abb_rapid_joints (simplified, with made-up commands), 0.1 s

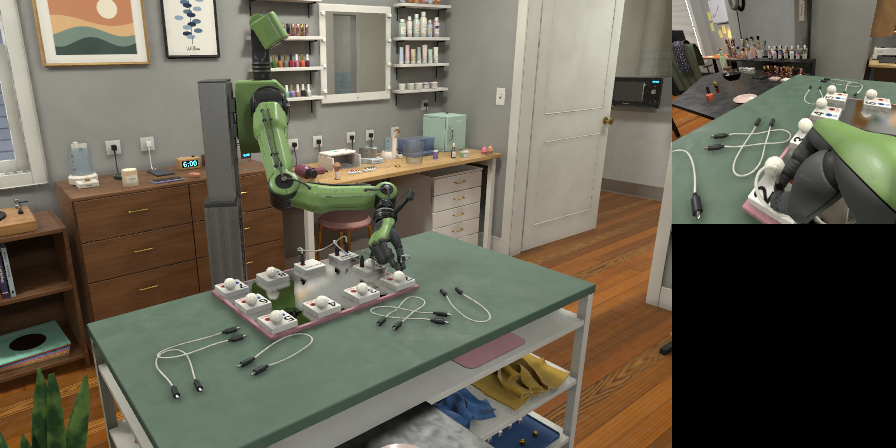R joints 1 51 87 -96 144, 391 -636 895, 37 -45 -81, -74 -67 3, 0, tips 15 35 124, 16 56 125, 6 44 69, -10 40 61. Torso joints 735. Base. Camera 89 -1919 1415, 10 95 -29, 99 -11 -2
MoveAbsJ [1.3,50.9,86.7,-95.8,144.4], v10, fine, tool0;
g_MoveTo 0.0;
Set_thumb [15.1,35.2,123.9];
Set_index [16.2,56.1,125.2];
Set_middle [6.3,43.9,69.3];
Set_ring [-9.9,40.2,60.7];
Set_torso [734.6];
Set_base [0.0,0.0,0.0];

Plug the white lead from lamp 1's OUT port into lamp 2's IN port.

MoveAbsJ [1.3,50.8,86.5,-95.5,144.4], v20, fine, tool0;
Set_thumb [17.2,53.8,116.5];
Set_index [19.8,36.5,116.5];
Set_middle [6.3,43.9,65.8];
Set_ring [-9.9,41.2,57.2];
